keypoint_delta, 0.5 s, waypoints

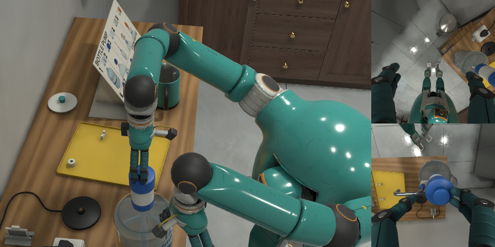R -69 959 789, -1 100 -4, -6 -4 -100, 66, tips 0 -42 146, 12 42 147, -12 41 146. L 37 921 547, 0 100 0, -62 0 79, 126, tips 0 75 145, 12 -74 147, -12 -74 147. Base. Camera 1364, 3 72 70, 100 -4 0

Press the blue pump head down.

R501475501501499502501500502t500500500i500500499m500500500 L499501500501500499501500499 B500500500
